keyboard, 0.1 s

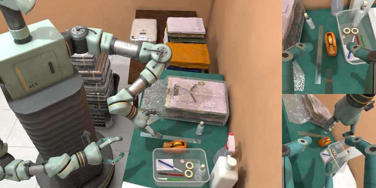R -101 936 548, 85 16 50, 52 -35 -78, 79, tips 0 -50 147, 40 23 147, -40 23 147. L 75 933 627, 72 70 -3, 22 -27 -94, 80, tips 0 50 147, 40 -24 147, -41 -24 147. Camera 1101, 0 74 67, 100 0 0

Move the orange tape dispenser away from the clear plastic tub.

R> d4 f17 w3 k2 q1 x17 thumb 0 -8 1 index 15 8 4 middle -16 8 4 L> f5 w1 k4 q4 j1 x19 thumb 0 7 1 index 15 -8 4 middle -15 -8 4
